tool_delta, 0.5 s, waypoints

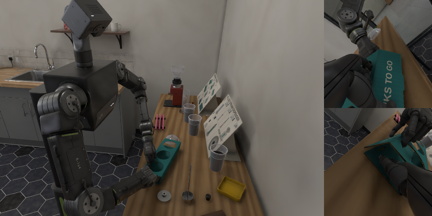R -46 819 750, 0 100 -1, 19 1 98, 28, tips 46 87 63, 22 122 80, 3 132 81, -15 123 80, -34 104 71. L -53 765 881, 15 97 -18, -11 20 97, 43, tips 18 -2 100, 12 -79 101, 5 -36 62, -9 -34 56, -18 -33 50. Base. Camera 808, 1 43 90, 100 -2 0

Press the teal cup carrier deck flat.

R501499507503501498484t500500500i500496505m507470524r501495506l500500500 L494498491508493516497t491498500i504503501m500500501r500501499l500500500 B500500500
